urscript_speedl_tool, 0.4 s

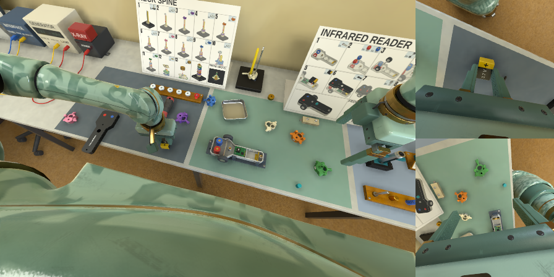R 345 357 175, 0 100 -1, -26 -1 -96, 110. L -157 524 252, 0 100 1, -99 0 11, 29. Base. Camera 1362, 0 90 45, 100 0 0

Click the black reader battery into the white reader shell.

speedl(in_tool([0.117, -0.001, 0.000, 0.00, 0.00, 0.00]), a=5) # right
rq_move(0) # right
speedl(in_tool([0.000, -0.005, -0.106, -0.01, 0.00, 0.93]), a=5) # left
rq_move(211) # left
set_base([0.000, 0.000, 0.000])
